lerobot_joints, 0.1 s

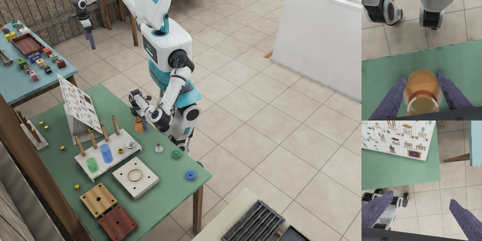R joints -18 129 27 99 127 -88 24, 410 -367 1145, 0 0 -100, 0 -100 0, 128. L joints 56 34 -96 117 54 -82 -79, 301 102 747, 0 0 -100, -24 97 0, 70. Torso joints 387. Base. Camera 642 1389 2112, -31 -63 -72, -89 46 -3
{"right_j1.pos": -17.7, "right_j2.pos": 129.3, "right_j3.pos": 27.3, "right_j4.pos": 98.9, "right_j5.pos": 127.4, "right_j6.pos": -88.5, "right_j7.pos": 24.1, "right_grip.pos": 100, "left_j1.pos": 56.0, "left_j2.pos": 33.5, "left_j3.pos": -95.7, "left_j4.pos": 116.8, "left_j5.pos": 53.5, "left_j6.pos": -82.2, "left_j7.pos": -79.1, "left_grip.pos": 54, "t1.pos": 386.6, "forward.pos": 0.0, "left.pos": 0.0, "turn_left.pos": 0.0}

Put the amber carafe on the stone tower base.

{"right_j1.pos": -17.7, "right_j2.pos": 129.3, "right_j3.pos": 27.3, "right_j4.pos": 98.9, "right_j5.pos": 127.4, "right_j6.pos": -88.5, "right_j7.pos": 24.1, "right_grip.pos": 100, "left_j1.pos": 57.2, "left_j2.pos": 33.9, "left_j3.pos": -94.8, "left_j4.pos": 118.6, "left_j5.pos": 55.0, "left_j6.pos": -83.8, "left_j7.pos": -78.5, "left_grip.pos": 47, "t1.pos": 386.7, "forward.pos": -0.3, "left.pos": 0.0, "turn_left.pos": 0.0}
